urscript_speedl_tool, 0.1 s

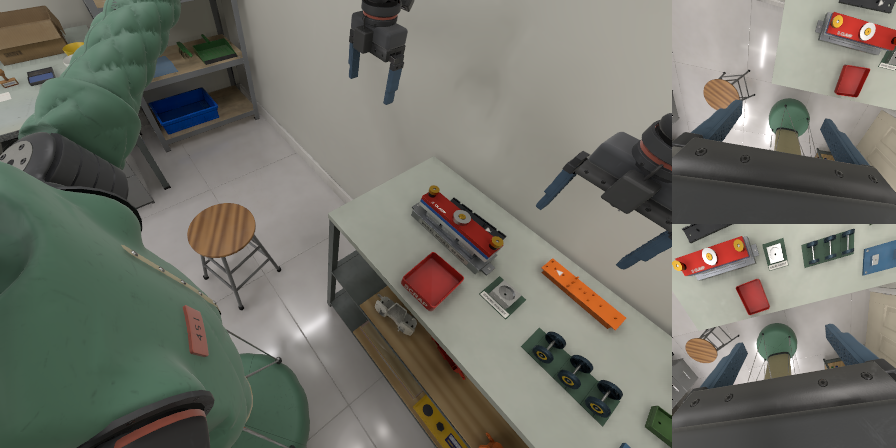R 359 330 244, 0 100 0, 57 0 -82, 110. L 86 339 623, 0 100 0, 57 0 -82, 110. Base. Camera 788, 3 81 59, 100 -3 0

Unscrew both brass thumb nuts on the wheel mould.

speedl(in_tool([0.007, -0.002, 0.003, 0.00, 0.00, 0.00]), a=5) # right
rq_move(0) # right
speedl(in_tool([0.007, -0.002, 0.004, 0.00, 0.00, 0.00]), a=5) # left
rq_move(0) # left
set_base([0.043, -0.030, 0.02])
